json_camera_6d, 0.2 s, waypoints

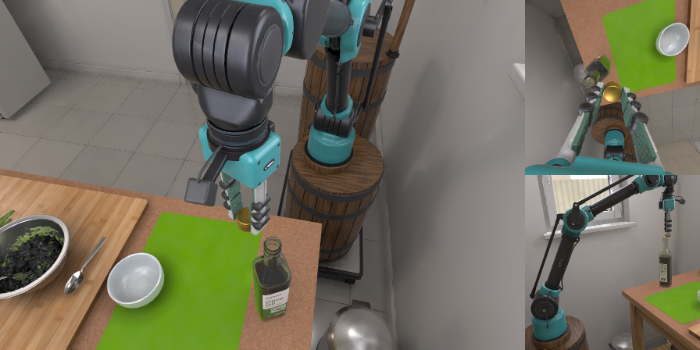R -24 59 453, 1 66 75, -78 -46 42, 31. Camera 710, -1 -66 -75
{"arm": {"position": [-0.024, 0.059, 0.453], "rotation": [-0.624, 0.593, -0.509, -0.781, -0.463, 0.418], "gripper": 0.031}}

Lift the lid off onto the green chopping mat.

{"arm": {"position": [-0.074, 0.036, 0.473], "rotation": [-0.695, 0.542, -0.472, -0.719, -0.523, 0.458], "gripper": 0.000}}
